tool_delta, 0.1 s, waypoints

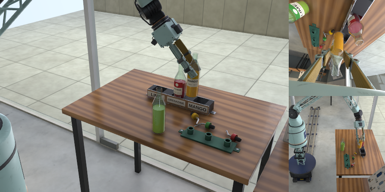R 215 530 1284, 58 77 -25, 38 1 93, 57. Base. Camera 747, 0 46 89, 100 1 0

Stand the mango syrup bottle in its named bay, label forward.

R490519518510498514491 B500500500
